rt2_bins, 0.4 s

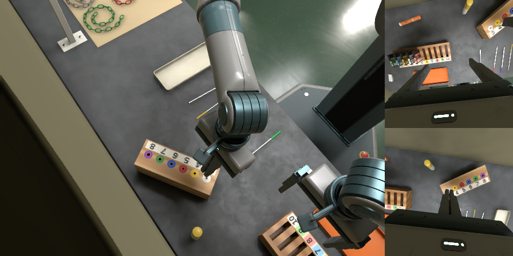R 727 -53 172, 20 0 -98, 0 -100 0, 2. L 627 156 229, 0 0 -100, 0 -100 0, 128. Camera 898 78 932, -25 -29 -92, -81 58 3

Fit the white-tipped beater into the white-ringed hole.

0 128 128 111 127 128 128 255 128 128 128 128 128 128 0
